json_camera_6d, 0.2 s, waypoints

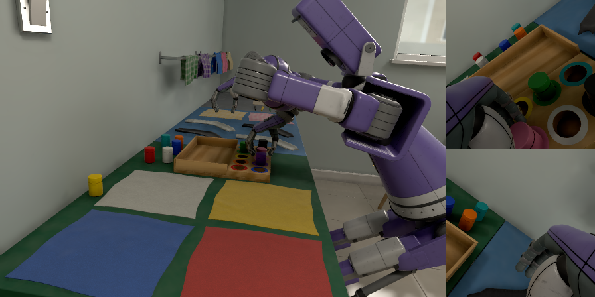R 6 -160 1348, -6 95 29, -99 -10 11, 50, tips 15 14 124, 21 79 126, 4 79 125, -12 80 122. L 133 10 1130, -6 96 29, 99 9 -10, 43, tips 15 -18 124, 21 -75 125, 4 -76 125, -12 -77 122. Base. Camera 385, 6 -95 -29
{"right": {"position": [0.006, -0.160, 1.348], "rotation": [-0.133, 0.284, -0.950, -0.989, -0.095, 0.110], "gripper": 0.050, "thumb": [0.015, 0.014, 0.124], "index": [0.021, 0.079, 0.126], "middle": [0.004, 0.079, 0.125], "ring": [-0.012, 0.080, 0.122]}, "left": {"position": [0.133, 0.010, 1.130], "rotation": [0.126, -0.281, 0.951, 0.990, 0.093, -0.104], "gripper": 0.043, "thumb": [0.015, -0.018, 0.124], "index": [0.021, -0.075, 0.125], "middle": [0.004, -0.076, 0.125], "ring": [-0.012, -0.077, 0.122]}, "base": [0.000, 0.000, 0.000]}

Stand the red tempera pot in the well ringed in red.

{"right": {"position": [0.006, -0.160, 1.348], "rotation": [-0.133, 0.284, -0.950, -0.989, -0.095, 0.110], "gripper": 0.049, "thumb": [0.015, 0.014, 0.124], "index": [0.021, 0.079, 0.126], "middle": [0.004, 0.079, 0.125], "ring": [-0.012, 0.080, 0.122]}, "left": {"position": [0.134, -0.010, 1.124], "rotation": [0.126, -0.282, 0.951, 0.990, 0.093, -0.103], "gripper": 0.043, "thumb": [0.015, -0.018, 0.124], "index": [0.021, -0.075, 0.125], "middle": [0.004, -0.076, 0.125], "ring": [-0.012, -0.077, 0.122]}, "base": [0.000, 0.000, 0.000]}
